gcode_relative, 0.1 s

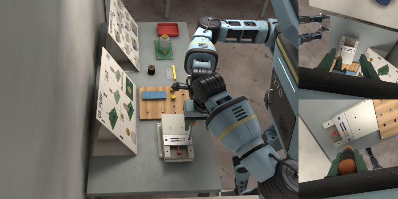R 433 28 228, 0 0 -100, -18 -98 0, 29. L 453 164 346, 0 -9 -100, 100 0 0, 60. Base. Camera 667 791 1193, -5 -66 -75, -100 5 3

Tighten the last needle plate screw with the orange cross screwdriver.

T1 G91 G1 X-1.1 Y0.6 Z-0.3 A0.0 B0.0 C12.4 S0.0
